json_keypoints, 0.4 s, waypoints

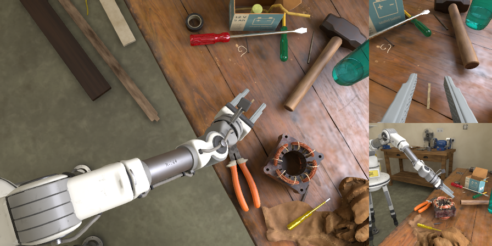R 550 -574 796, 70 -32 -64, -42 -91 0, 45. Camera 311 -466 1693, 14 5 -99, 30 -96 0
{"arm": {"points": [466.3, -534.8, 872.5, 563.6, -544.2, 795.6, 535.9, -603.4, 795.5]}}

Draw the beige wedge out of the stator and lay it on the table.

{"arm": {"points": [440.3, -524.2, 948.0, 544.9, -517.3, 871.2, 503.2, -607.8, 870.9]}}
